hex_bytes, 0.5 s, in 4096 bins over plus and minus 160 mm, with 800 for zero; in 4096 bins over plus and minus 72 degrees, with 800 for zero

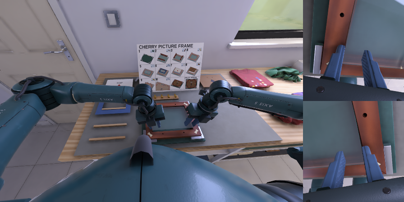R 187 435 249, -21 98 -2, 98 21 5, 29. L 15 436 237, 21 98 1, 97 -21 10, 29. Base. Head -4 48. Camera 1320, 0 74 67, 100 0 0

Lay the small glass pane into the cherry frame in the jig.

7FF8537E7800800800C128087A37E78067F97F6C0A800800800800800
